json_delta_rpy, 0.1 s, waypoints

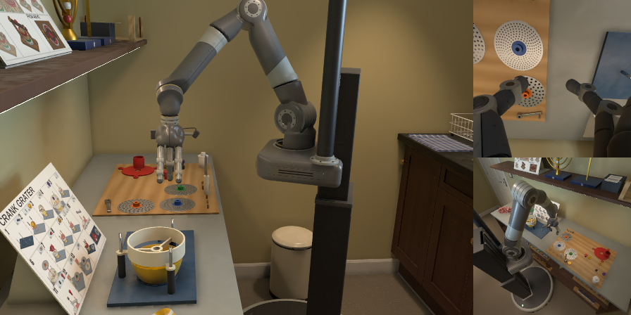R 472 147 173, 0 1 -100, -38 93 1, 59, tips 0 -50 176, 30 125 157, 0 32 178, -30 124 157. Base. Camera -135 1534 672, 24 -93 -28, -96 -26 3

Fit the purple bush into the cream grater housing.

{"arm": {"position": {"x": 28.6, "y": -84.9, "z": -6.9}, "rotation": {"roll": -0.2, "pitch": 0.1, "yaw": -13.1}, "grip": 0.28, "thumb": {"thumb_x": 0.0, "thumb_y": 15.4, "thumb_z": 0.0}, "index": {"index_x": 0.0, "index_y": -0.1, "index_z": 0.1}, "middle": {"middle_x": 0.0, "middle_y": -1.8, "middle_z": 0.0}, "ring": {"ring_x": 0.0, "ring_y": 0.8, "ring_z": 0.0}}}
